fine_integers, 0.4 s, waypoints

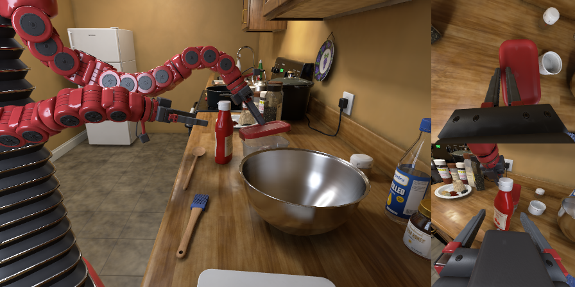R 487 474 159, 28 91 -29, 96 -29 0, 80. L 552 715 118, 45 35 -82, 83 -50 24, 11. Camera 1067 -11 374, -67 65 -37, 70 72 0
48683,47377,15872,-16688,-12419,-12332,7990,55177,71459,11797,-24969,-15382,-9216,1138

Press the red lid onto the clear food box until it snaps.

48676,47385,15876,-16685,-12420,-12333,7990,55162,71448,9194,-24970,-15422,-9349,34
